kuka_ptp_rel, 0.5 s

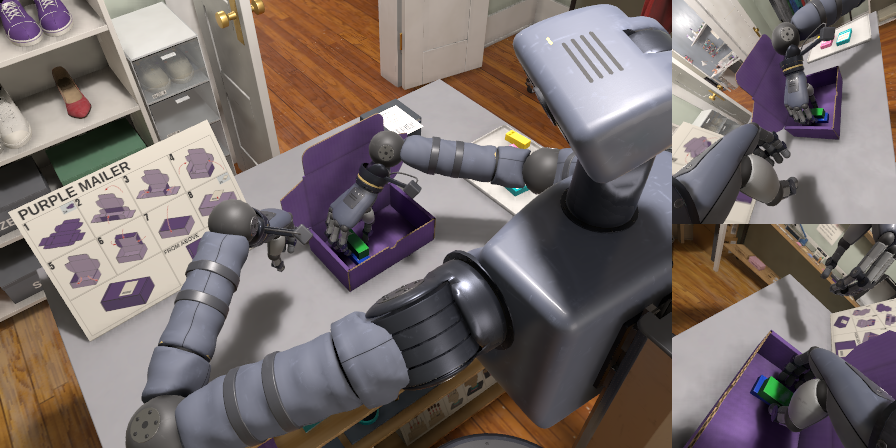R joints 50 10 -58 74 73 -72 -48, 515 65 45, 0 0 -100, -9 100 0, 34, tips 15 22 125, 21 72 125, 4 71 125, -13 71 122, -27 73 110. L joints 39 68 -39 121 76 -63 -1, 464 243 174, 0 0 -100, -71 70 0, 29, tips 15 -25 125, 21 -69 125, 4 -68 125, -12 -69 122, -28 -71 110. Torso joints 777. Base. Camera -218 448 988, 62 -29 -73, -50 -86 -8

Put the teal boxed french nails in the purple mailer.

R: PTP_REL {A1 2.73, A2 0.74, A3 1.44, A4 3.66, A5 1.05, A6 -3.71, A7 3.73}
R: GRIP(34.2)
R: SET_index({index_x -0.5, index_y -1.3, index_z -0.5})
L: PTP_REL {A1 0.02, A2 -0.06, A3 -0.02, A4 -0.08, A5 0.00, A6 -0.03, A7 -0.04}
L: GRIP(28.7)
